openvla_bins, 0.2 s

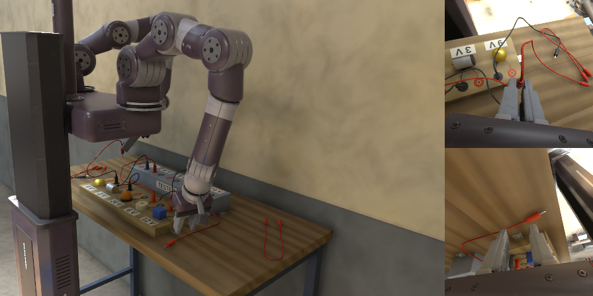R -103 212 1023, -25 76 60, -87 9 -49, 33. L -375 -3 1445, -61 79 2, -33 -27 90, 10. Base. Camera 1348, 5 -97 -25

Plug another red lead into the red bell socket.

128 128 128 128 128 128 91 128 146 124 122 133 138 1 128 128 128
